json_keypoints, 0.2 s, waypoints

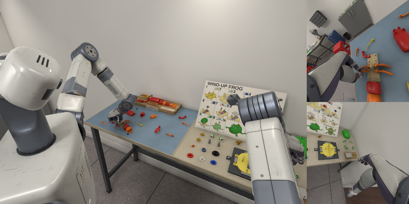R 633 -129 289, 0 0 -100, 100 0 0, 96, tips 15 -12 123, 21 106 124, 4 106 125, -13 107 122, -28 104 102. L 254 571 35, -4 4 -100, 76 -65 -5, 0, tips 15 -35 125, 16 -52 126, 7 -44 66, -10 -42 59, -21 -40 54. Base. Camera 228 -386 685, 24 85 -48, 96 -29 -3
{"right": {"points": [633.2, -128.6, 408.5, 575.2, -128.6, 288.5, 691.2, -128.6, 288.5], "thumb": [14.9, -12.0, 123.1], "index": [21.1, 105.6, 124.2], "middle": [3.9, 106.3, 125.3], "ring": [-12.5, 106.7, 121.6], "little": [-28.1, 104.4, 102.2]}, "left": {"points": [258.1, 565.7, 154.9, 261.2, 564.1, 34.5, 246.0, 577.0, 35.6], "thumb": [15.1, -35.5, 125.2], "index": [16.5, -52.1, 125.7], "middle": [6.5, -43.7, 66.3], "ring": [-10.1, -41.9, 59.0], "little": [-21.3, -40.3, 53.7]}, "base": [0.0, 0.0, 0.000]}

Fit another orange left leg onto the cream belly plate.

{"right": {"points": [633.0, -128.7, 408.7, 575.0, -128.6, 288.7, 691.0, -128.7, 288.7]}, "left": {"points": [257.1, 564.9, 153.4, 260.6, 563.2, 33.1, 245.6, 576.3, 34.1], "thumb": [16.7, -44.4, 122.8], "index": [16.5, -50.0, 123.6], "middle": [6.5, -43.7, 66.2], "ring": [-10.5, -41.4, 59.5], "little": [-20.7, -40.2, 53.7]}, "base": [-0.1, -0.1, 0.000]}
